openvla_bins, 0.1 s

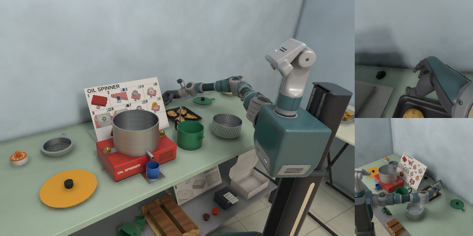R -103 -100 1586, -68 73 -4, -53 -45 72, 31, tips 15 14 124, 15 78 125, 6 43 75, -10 40 66, -21 39 59. Base. Camera 1488, 6 -88 -46

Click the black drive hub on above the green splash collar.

122 130 126 130 129 127 55 128 131 128 128 130 128 128 128 128 128 128 128 128 128 128 128 128 128
